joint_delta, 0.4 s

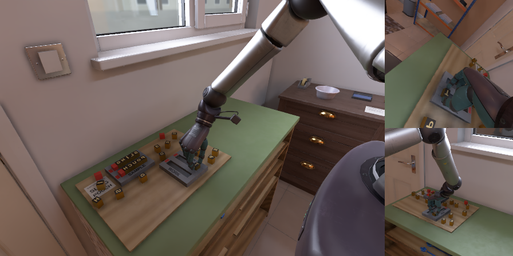R joints 39 72 31 84 3 46 -121, 509 -43 905, 0 -1 -100, -8 100 -1, 13, tips 15 28 124, 15 66 125, 7 45 63, -10 43 56, -22 42 50. Torso joints 861. Base. Camera 140 307 1361, 63 -57 -52, -68 -73 -2

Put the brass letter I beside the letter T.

R485472510512516493537506t500495500i500504501m500498508r500497507l501497507 B500500500
